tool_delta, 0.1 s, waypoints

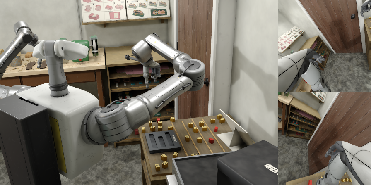R 35 583 1501, 1 100 0, 52 0 85, 52, tips 11 2 134, 16 95 135, 7 47 80, -11 44 72. L -527 486 1617, 0 100 0, -64 0 -77, 104, tips 9 10 133, 25 -112 135, 6 -113 135, -11 -113 131. Camera 823, -2 39 92, 100 5 0

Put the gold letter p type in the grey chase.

R492457556500500481481t502514500i500487500m500500500r501499501 L500500500
